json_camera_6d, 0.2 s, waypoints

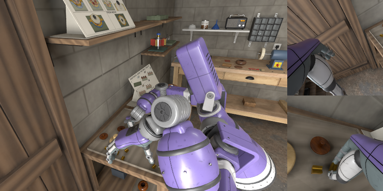R -90 232 1084, 2 87 49, -46 -42 78, 7, tips 15 31 124, 16 62 125, 6 44 67, -10 41 59. L -34 186 470, 2 87 49, 98 9 -20, 96, tips 15 12 123, 21 -106 124, 4 -106 125, -13 -107 122. Base. Camera 1592, -2 -87 -49
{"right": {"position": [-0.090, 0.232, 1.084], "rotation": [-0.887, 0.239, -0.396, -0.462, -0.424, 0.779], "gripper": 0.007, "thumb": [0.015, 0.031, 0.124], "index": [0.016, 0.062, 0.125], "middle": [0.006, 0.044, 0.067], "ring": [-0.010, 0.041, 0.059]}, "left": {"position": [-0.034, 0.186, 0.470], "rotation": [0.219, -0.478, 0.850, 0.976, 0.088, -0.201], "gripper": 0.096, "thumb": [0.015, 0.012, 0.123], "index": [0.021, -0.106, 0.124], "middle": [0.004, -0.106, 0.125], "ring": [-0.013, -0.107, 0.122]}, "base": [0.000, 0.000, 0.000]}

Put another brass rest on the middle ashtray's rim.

{"right": {"position": [-0.090, 0.221, 1.078], "rotation": [-0.889, 0.237, -0.392, -0.458, -0.425, 0.781], "gripper": 0.000, "thumb": [0.016, 0.042, 0.121], "index": [0.017, 0.052, 0.122], "middle": [0.006, 0.044, 0.065], "ring": [-0.010, 0.042, 0.057]}, "left": {"position": [-0.034, 0.186, 0.470], "rotation": [0.219, -0.478, 0.850, 0.976, 0.088, -0.201], "gripper": 0.096, "thumb": [0.015, 0.012, 0.123], "index": [0.021, -0.106, 0.124], "middle": [0.004, -0.106, 0.125], "ring": [-0.013, -0.107, 0.122]}, "base": [0.000, 0.000, 0.000]}
